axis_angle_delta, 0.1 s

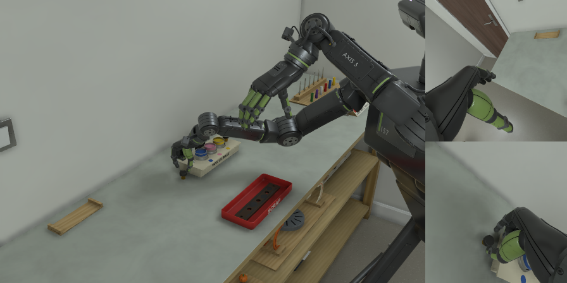R 603 -462 51, -1 -2 -100, 58 -81 1, 21, tips 15 22 125, 15 72 125, 6 43 74, -10 40 66, -21 39 60. L 533 44 451, 0 0 -100, -100 0 0, 96, tips 15 12 123, 21 -106 124, 4 -106 125, -13 -107 122, -28 -104 102. Base. Camera 965 909 885, -29 -84 -46, -95 33 0

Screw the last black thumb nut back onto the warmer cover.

right position: -0.1 0.0 -0.7; rotation: 0.55 -0.83 0.00 0.7; gripper: 2.1; thumb: 0.0 0.0 0.0; index: 0.0 0.0 0.0; middle: 0.0 0.0 0.0; ring: 0.0 0.0 0.0; little: 0.0 0.0 0.0
left position: 0.0 0.0 0.0
base: 0.0 0.0 0.0
